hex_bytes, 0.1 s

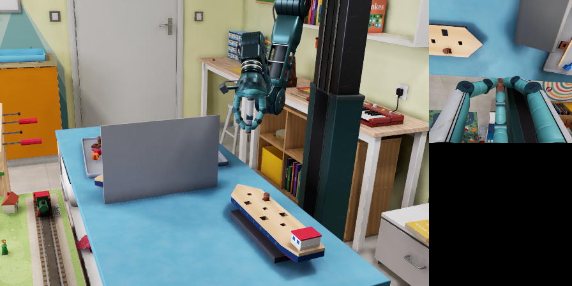R 115 409 1309, 0 100 1, 4 -1 100, 12, tips 0 -14 152, 12 7 152, -13 7 152. Base. Camera 624, 1 34 94, 100 -3 0

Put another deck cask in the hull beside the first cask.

7EB6D37B28037FE7F6FFF800800800800800800800800800800800800
